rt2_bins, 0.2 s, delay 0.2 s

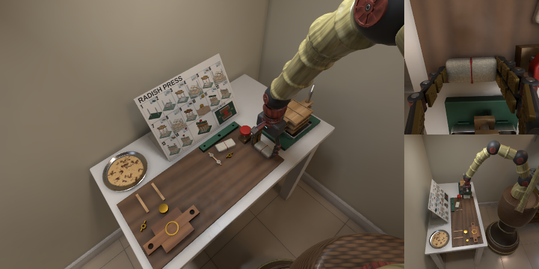R 573 136 37, 0 0 -100, 79 61 0, 81. Camera 47 335 801, 62 6 -78, -1 -100 -8

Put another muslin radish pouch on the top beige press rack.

0 135 120 162 128 128 128 100
